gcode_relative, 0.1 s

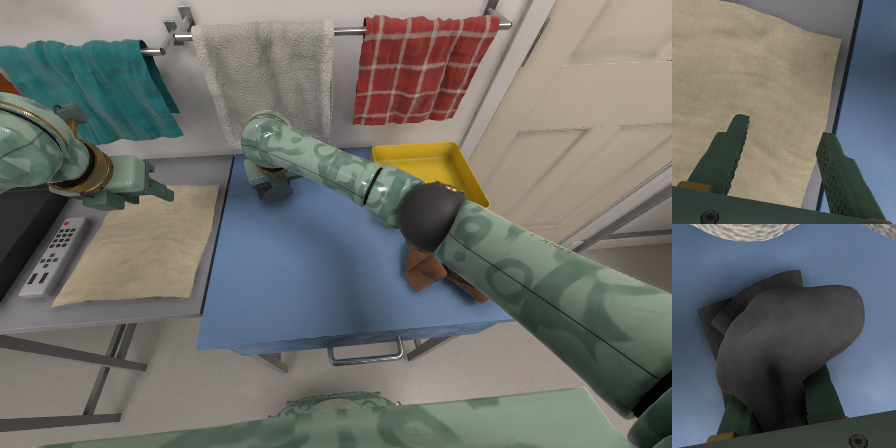R 617 95 820, 37 10 -92, 25 -97 0, 23. L 511 307 925, 43 0 -90, 1 -100 0, 52. Base. Head -5 55. Camera 171 -6 1282, 57 -5 -82, -9 -100 0

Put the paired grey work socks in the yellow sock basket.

T1 G91 G1 X-0.3 Y-0.4 Z0.1 A0.0 B0.0 C0.0 S20.4
